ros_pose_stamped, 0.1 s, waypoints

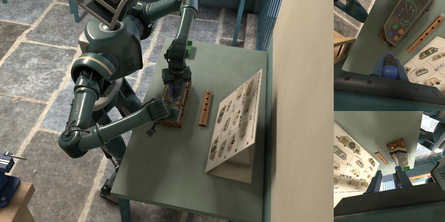R 384 -229 251, 0 67 -74, -100 1 1, 42. L 355 -93 228, 0 -1 -100, 84 54 -1, 29. Base. Camera 668 -1096 1256, -22 64 -74, 93 35 3
right_pose: {position: {x: 0.3836, y: -0.2295, z: 0.2508}, orientation: {x: -0.657, y: 0.664, z: 0.254, w: 0.252}}
right_gripper: {position: 0.0424}
left_pose: {position: {x: 0.3553, y: -0.0934, z: 0.2281}, orientation: {x: 0.479, y: 0.878, z: -0.003, w: 0.000}}
left_gripper: {position: 0.0288}
base: {forward: 0.0000, left: 0.0000, turn_left: 0.000}

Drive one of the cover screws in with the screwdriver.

right_pose: {position: {x: 0.3835, y: -0.2293, z: 0.2503}, orientation: {x: -0.659, y: 0.662, z: 0.254, w: 0.252}}
left_pose: {position: {x: 0.3544, y: -0.0946, z: 0.2283}, orientation: {x: 0.036, y: 0.999, z: -0.003, w: 0.001}}
left_gripper: {position: 0.0000}
base: {forward: 0.0003, left: 0.0002, turn_left: 0.000}
